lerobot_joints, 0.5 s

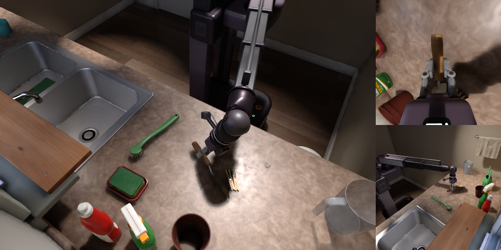R joints 73 196 199 -25 -85 -44, 238 -877 37, -37 -21 -91, 39 85 -36, 18. Torso joints 624. Camera 423 -1250 748, -33 50 -80, 84 55 0
{"j1.pos": 72.7, "j2.pos": 196.2, "j3.pos": 199.2, "j4.pos": -24.7, "j5.pos": -84.7, "j6.pos": -44.4, "grip.pos": 26, "t1.pos": 623.7}

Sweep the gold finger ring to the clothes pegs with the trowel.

{"j1.pos": 72.7, "j2.pos": 196.2, "j3.pos": 199.2, "j4.pos": -24.9, "j5.pos": -84.7, "j6.pos": -44.5, "grip.pos": 1, "t1.pos": 641.1}
